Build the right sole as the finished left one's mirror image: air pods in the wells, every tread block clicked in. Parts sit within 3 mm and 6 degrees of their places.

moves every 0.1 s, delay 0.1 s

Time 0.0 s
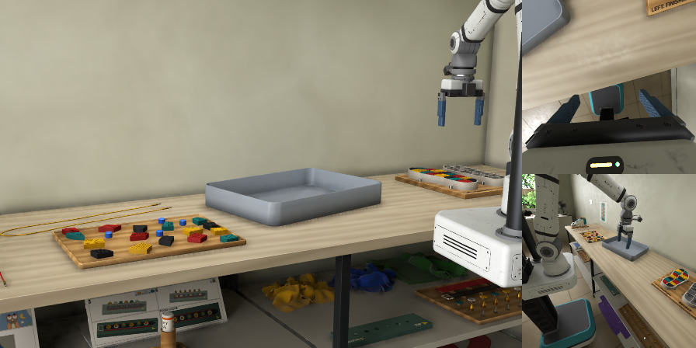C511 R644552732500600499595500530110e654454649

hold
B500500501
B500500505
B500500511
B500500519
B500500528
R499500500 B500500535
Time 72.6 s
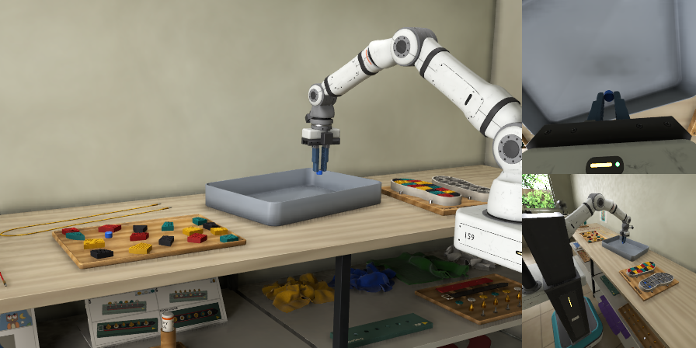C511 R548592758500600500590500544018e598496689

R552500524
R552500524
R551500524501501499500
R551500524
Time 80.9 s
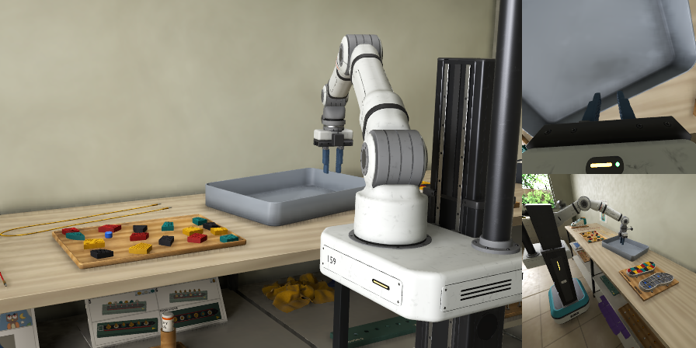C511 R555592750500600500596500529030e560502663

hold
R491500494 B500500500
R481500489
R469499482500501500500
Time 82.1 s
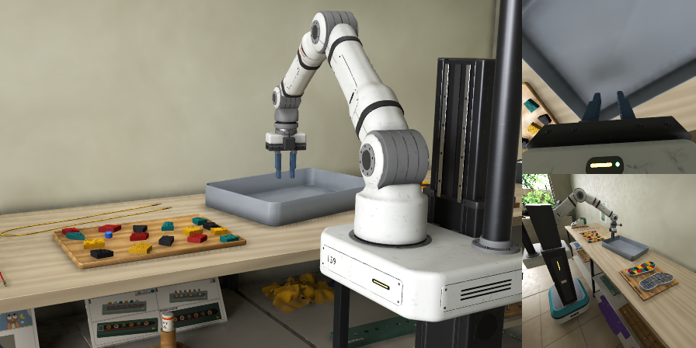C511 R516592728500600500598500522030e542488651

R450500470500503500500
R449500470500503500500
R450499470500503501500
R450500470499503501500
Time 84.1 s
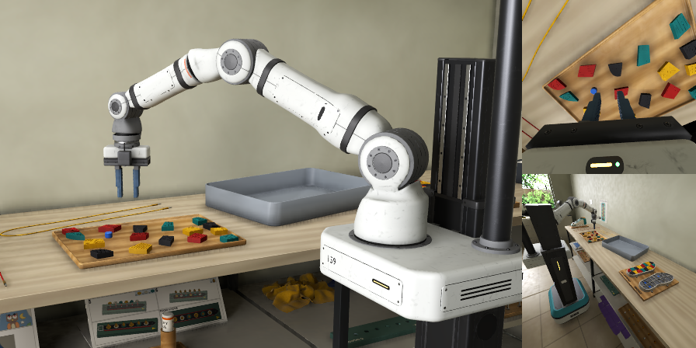C511 R410596667501600500600499500030e486509622

R476527485500503500500
R487524493500502500500
R494520497500502501500
R498513499
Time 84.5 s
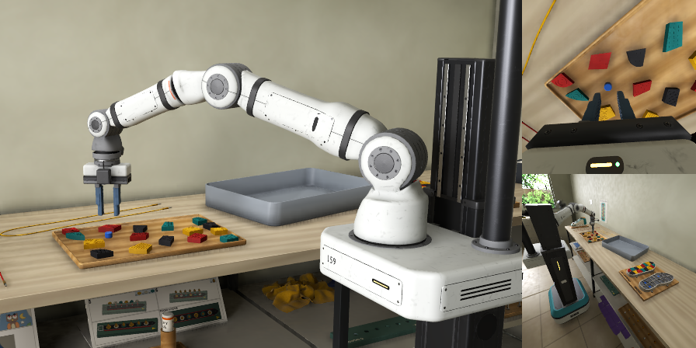C511 R403605663501600500600499497030e481519620

R500508500
hold
hold
hold
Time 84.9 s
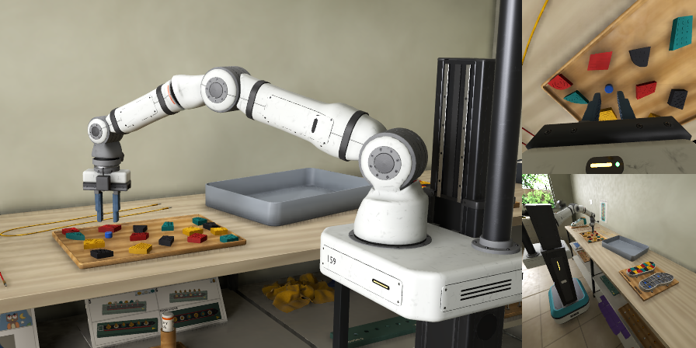C511 R403609663500600500600500496030e481520620

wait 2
R500508501
R500515501
R500519501
R500517501
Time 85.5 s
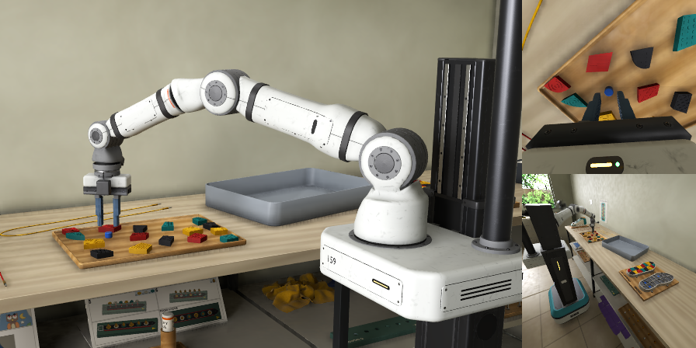C511 R403614663500600500600500496030e480523621

R500512501
R500508500
hold
hold
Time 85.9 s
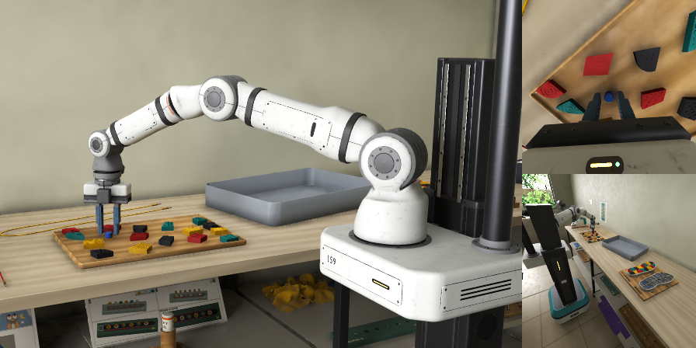C511 R403617663500600500600500496030e480525621

hold
R500500500500500500485
hold
hold
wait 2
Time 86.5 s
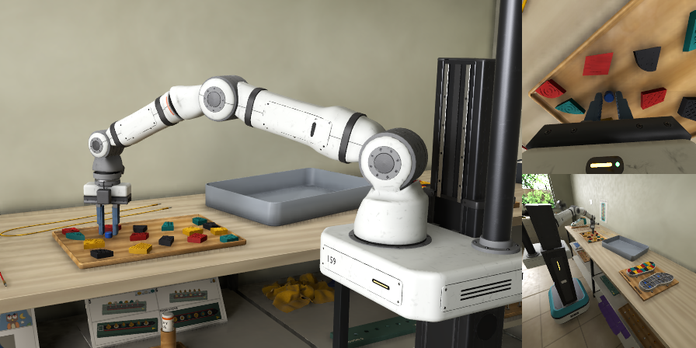C511 R403617663500600500600500496018e480525621

hold
hold
R500499500500500500496
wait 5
R501489501
R502476502
R507461504
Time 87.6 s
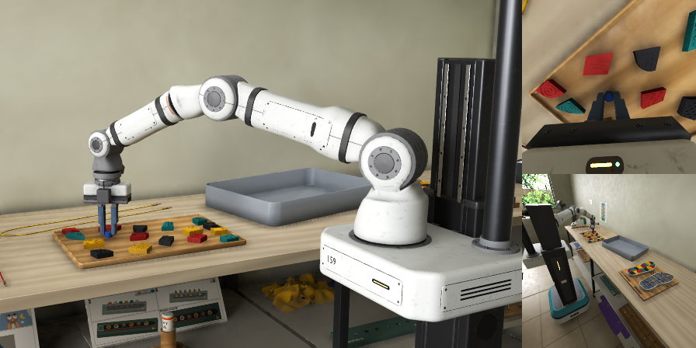C511 R403616663500600500600500496018e480525621

R513455507
R522456512
R531464517
R539476522
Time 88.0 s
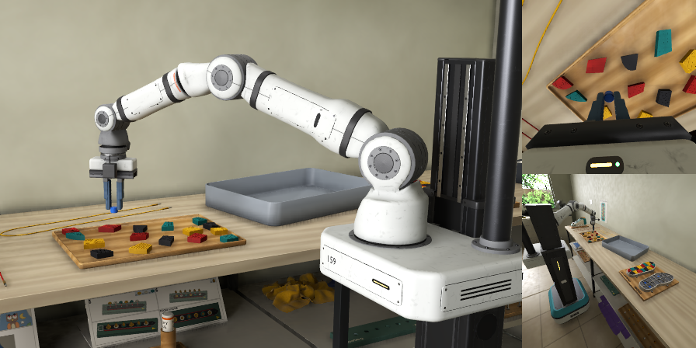C511 R408599666500600500600500496018e485512621

R540485523
R527494516500501499500
R510498506
hold
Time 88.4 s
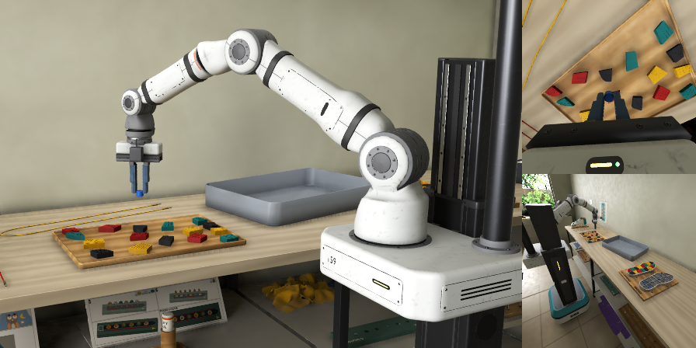C511 R423592674499600500600501495018e494500624

hold
hold
B496500500
B490500500
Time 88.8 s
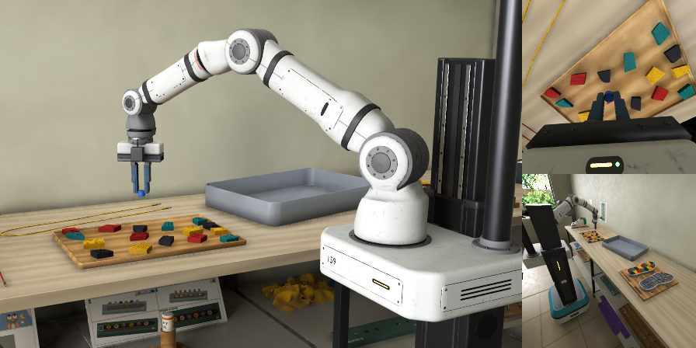C511 R423592674500600500600500495018e494500624

B484500500
B477500500
B470500500
B463500500
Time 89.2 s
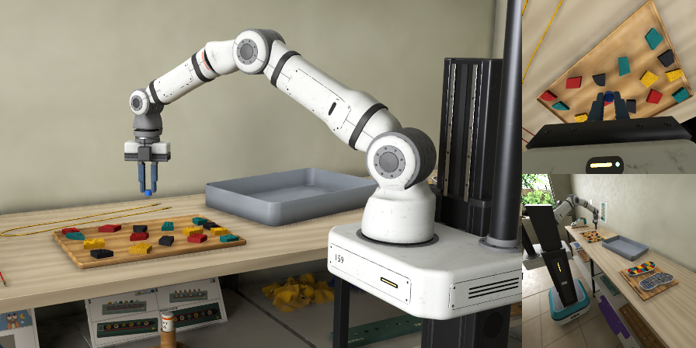C511 R428592677500600500600500495018e499500627

R501499501 B458500500
B453500501
B448500501
B444500501
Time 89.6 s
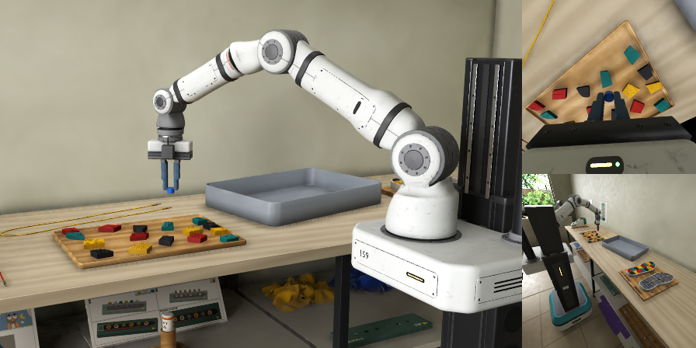C511 R443592685500600500600500495018e514500636

B441500501
B439500501
B438500501
B438500501
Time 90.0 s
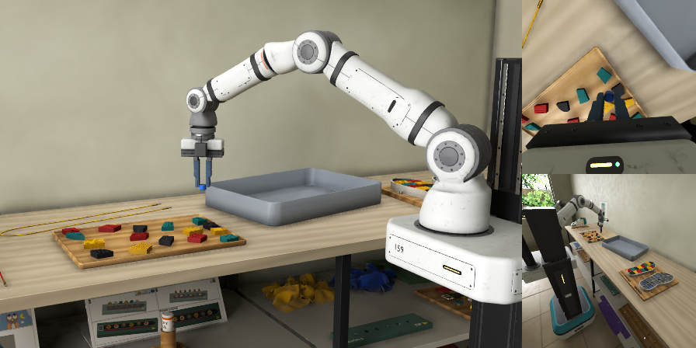C511 R463592697500600500600500495018e535500647

B439500502
B440500502
B442499502
B446499502
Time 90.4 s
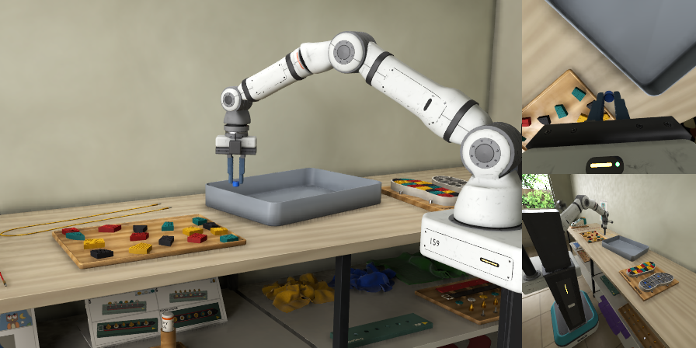C511 R485592709500600500600500495018e557500659

B450499502
B455499501
B460499501
B466499501
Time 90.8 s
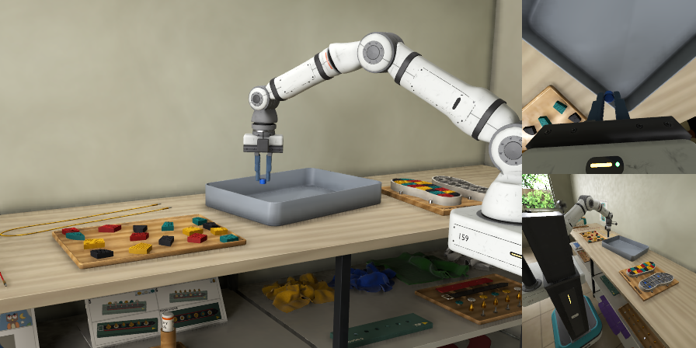C511 R505592720500600500600500495018e578500671

B472499501
B479499500
B487499499
B494499499
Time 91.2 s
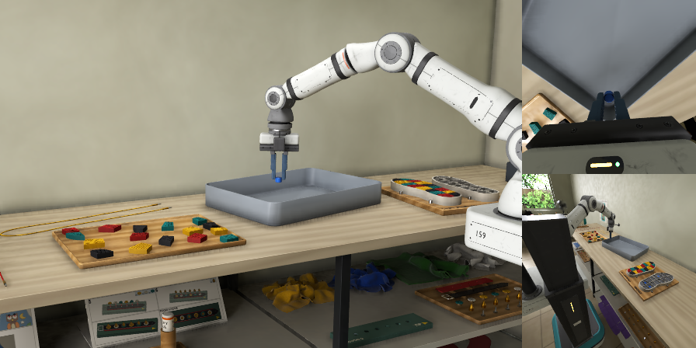C511 R514592724500600500600500496018e585500675

hold
hold
hold
R509500505 B500500500
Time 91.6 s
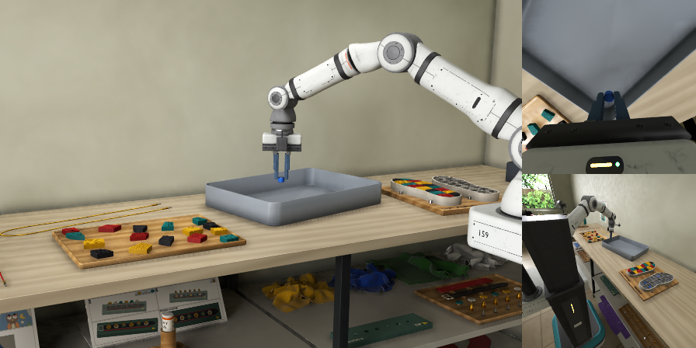C511 R515592725500600500600500496018e587500675

R519500511
R532499519
R539500523
R545500527
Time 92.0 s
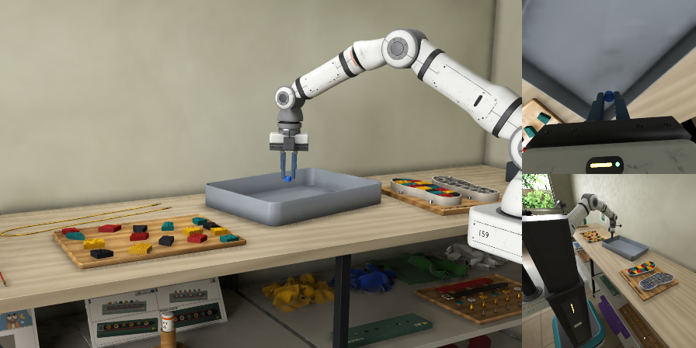C511 R524592730500600500600500496018e593495678

R549500529
R551499530
R551500529
R550500529
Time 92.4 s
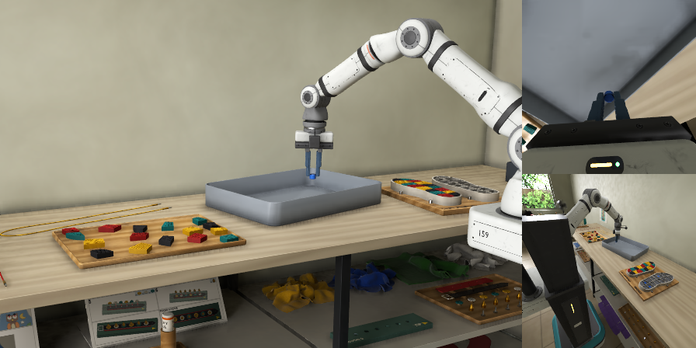C511 R544592741500600500600500496018e603489684

R550500530500501500500
R550500530
R551500530
R551499529501500499500
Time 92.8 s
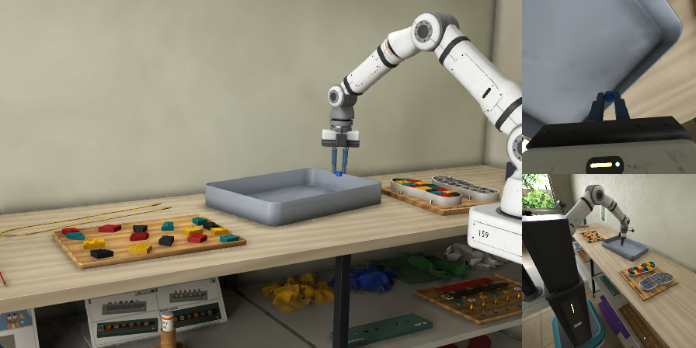C511 R562592752499600499600501495018e611486688

R550500529
R550500529
R550500530
R551500530
